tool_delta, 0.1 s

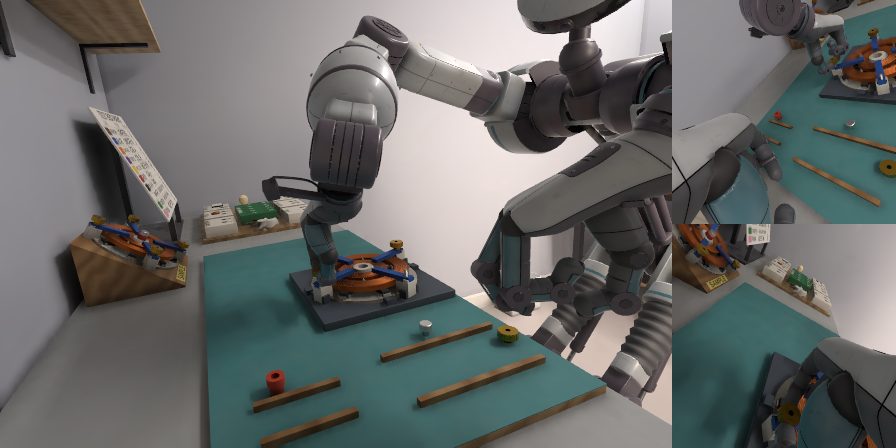R -46 247 603, -5 100 4, -21 -5 98, 9, tips 24 37 133, 26 77 135, 9 55 78. L 187 187 316, 0 100 0, 98 0 -20, 17, tips 24 -32 133, 26 -84 135, 9 -54 93. Base. Camera 313, -2 25 97, 100 9 0

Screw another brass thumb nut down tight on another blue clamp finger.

R500500500500500500491t501509497i501491496m500500500 L500500500500500500499t500500500i500500500m500500499 B500500500
